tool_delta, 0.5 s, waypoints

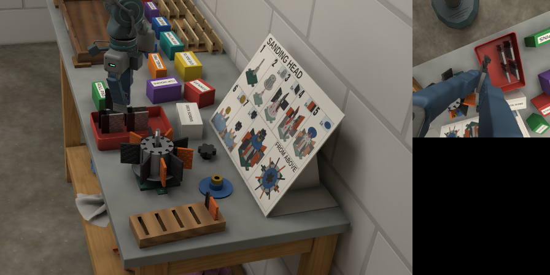R -139 845 1410, 0 100 -1, 34 0 94, 5. Camera 993, 5 55 83, 100 -8 0

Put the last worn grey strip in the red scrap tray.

R525539532500500426495
